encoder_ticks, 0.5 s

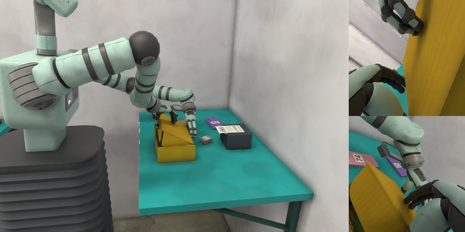R joints 116 25 -115 112 47 -56 141, 442 82 117, 9 19 -98, 90 40 16, 62, tips 14 0 104, 18 75 105, 4 75 106. L joints 56 37 -46 64 134 -72 -55, 556 96 51, 2 -33 -94, -5 94 -33, 60, tips 12 -3 105, 17 -75 105, 4 -75 105. Torso joints 260. Base. Camera 343 -929 541, 13 93 -36, 99 -14 0
3363,2337,740,3322,2582,1412,3652,62,14,0,104,18,75,105,4,75,106,2688,2472,1523,2773,3572,1225,1423,60,12,-3,105,17,-75,105,4,-75,105,260,0,0,2048

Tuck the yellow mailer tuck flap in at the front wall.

3283,2301,748,3347,2505,1201,3740,46,11,8,104,18,75,105,4,75,106,2687,2473,1523,2776,3571,1227,1424,60,13,-3,105,17,-75,105,3,-76,105,260,0,0,2048
